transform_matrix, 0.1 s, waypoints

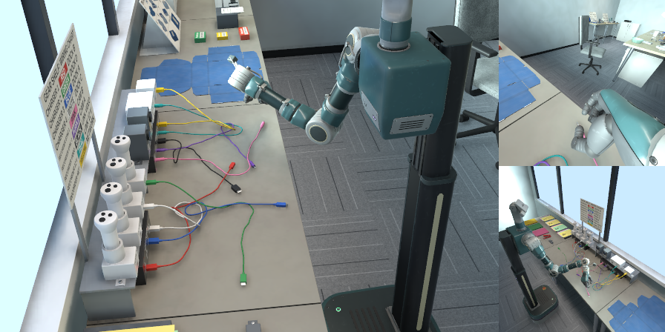R 321 -608 118, 16 -47 -87, -94 -33 0, 13, tips 18 27 107, 18 66 108, 7 43 74, -10 40 66, -22 39 60. Base. Camera 590 1318 1168, -10 -82 -57, -99 15 -5
matrix: 0.285 -0.944 0.165 0.321 -0.818 -0.330 -0.471 -0.608 0.499 0.000 -0.867 0.118; gripper: 0.013; thumb: 0.018 0.027 0.107; index: 0.018 0.066 0.108; middle: 0.007 0.043 0.074; ring: -0.010 0.040 0.066; little: -0.022 0.039 0.060
base: 0.000 0.000 0.000

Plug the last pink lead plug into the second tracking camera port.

matrix: 0.296 -0.940 0.168 0.321 -0.815 -0.340 -0.469 -0.608 0.498 0.002 -0.867 0.119; gripper: 0.012; middle: 0.006 0.043 0.074; little: -0.021 0.039 0.060
base: 0.011 0.010 -0.062
